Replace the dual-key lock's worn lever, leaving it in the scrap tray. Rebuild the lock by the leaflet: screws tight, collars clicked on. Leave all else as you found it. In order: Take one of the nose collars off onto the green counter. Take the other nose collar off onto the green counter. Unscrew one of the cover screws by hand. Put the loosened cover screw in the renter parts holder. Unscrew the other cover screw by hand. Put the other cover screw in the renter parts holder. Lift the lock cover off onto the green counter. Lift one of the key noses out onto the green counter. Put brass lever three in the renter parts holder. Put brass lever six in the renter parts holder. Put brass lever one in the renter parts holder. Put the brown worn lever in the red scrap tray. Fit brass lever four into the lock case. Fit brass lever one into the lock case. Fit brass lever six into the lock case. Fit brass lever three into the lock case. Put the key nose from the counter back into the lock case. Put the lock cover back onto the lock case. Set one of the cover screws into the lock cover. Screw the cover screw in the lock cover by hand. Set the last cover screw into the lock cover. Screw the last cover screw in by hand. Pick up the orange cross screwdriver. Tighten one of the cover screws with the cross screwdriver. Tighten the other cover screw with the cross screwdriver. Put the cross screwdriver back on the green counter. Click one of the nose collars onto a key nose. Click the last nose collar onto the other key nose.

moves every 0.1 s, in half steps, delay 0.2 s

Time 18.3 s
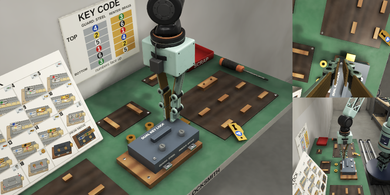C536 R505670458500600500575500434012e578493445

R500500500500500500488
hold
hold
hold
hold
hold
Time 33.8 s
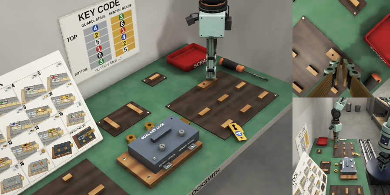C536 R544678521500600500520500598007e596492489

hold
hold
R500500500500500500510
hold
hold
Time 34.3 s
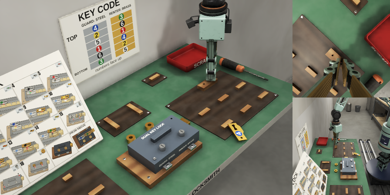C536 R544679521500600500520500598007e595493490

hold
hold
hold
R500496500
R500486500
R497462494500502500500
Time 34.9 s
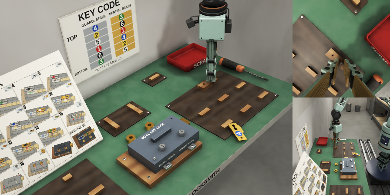C536 R544679521500600500520500598018e595493490

R492432487500506500500
R482420466500514500500
R469436439500524500500
R458464414500532498495
R450484401500538498500
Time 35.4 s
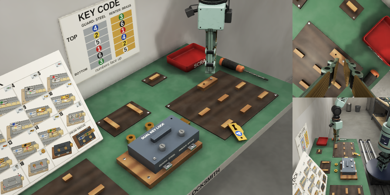C536 R542665517499600500527500596018e600483481

R448496395500540500500
R448502395498540500500
R450502395496540500500
R448500395496540500500
R447500393498540502500
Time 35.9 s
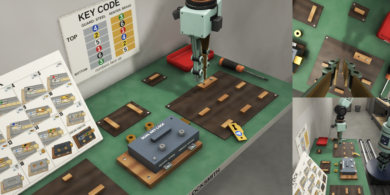C536 R529662490500600501559499581013e593483463

R448500395498540502500
R448502395496540502500
R448502395496540502500
R448500395496540502500
R448500395496540502500
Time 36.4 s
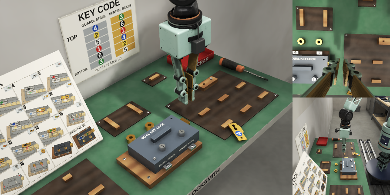C536 R515662463501600501584499554013e585485445

R448502395496540502500
R448502395498540502500
R448500395498540502500
R448502395496540502500
R453508409496534502500
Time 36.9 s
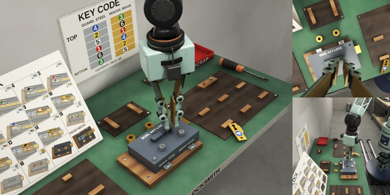C536 R501662435501600502598499520013e579490428

R464516430496526502500
R479520456496518502500
R490514481
R498506498
hold
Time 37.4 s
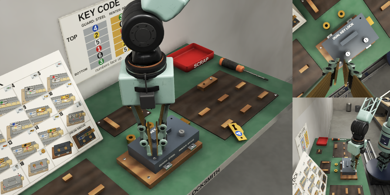C536 R492665416501600501600499494013e574496419

hold
hold
R500512502
R500524502
R500526500
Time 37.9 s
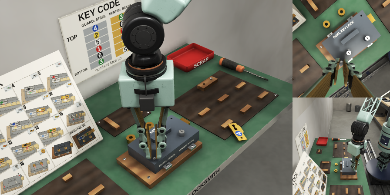C536 R492665416500600500600500495013e574496419

R500516500
R500506500
hold
hold
R500500500500500500494
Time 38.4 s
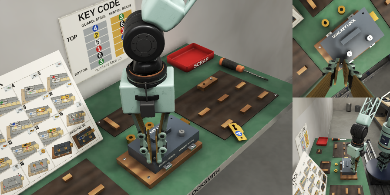C536 R492670417500600500600500495013e572499419

R500500500500500500487
hold
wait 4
R500500500
R500500500500482500500
R500500500500450500500
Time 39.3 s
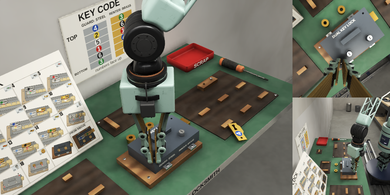C536 R492670417500600500600500495007e572499419

R500500500500426500500
R500500500500418500500
R500500500500418500500
R500500500500426500510
R500500500500454500505
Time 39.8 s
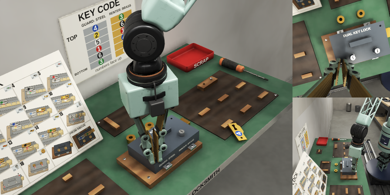C536 R492670417500600500592500540007e572499419

hold
hold
hold
hold
R491500509
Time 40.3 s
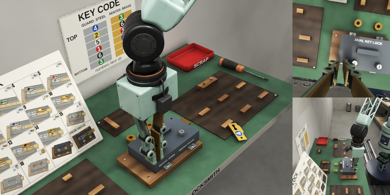C536 R492670417500600500572500569012e572499420

R484500518
R492500519
R509500511
R525500491
R537500472
R524500465
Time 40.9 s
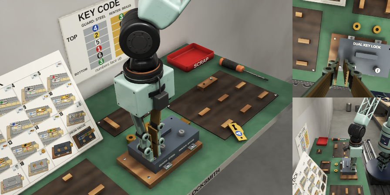C536 R490670419500600499572501569013e571499421

R497500476
R470502503
R465502524
R478502533
R505500524
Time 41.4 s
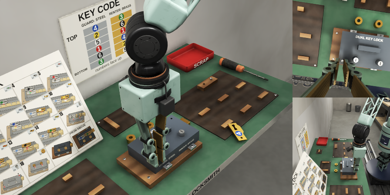C536 R491670416501600500572499569014e571500419

R530500497
R537500474
R524500465
R497500476
R470502501
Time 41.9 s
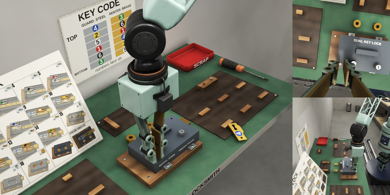C536 R494670415499600499572501569013e573497418

R463500526
R478500533
R505500524
R530500497
R537500474
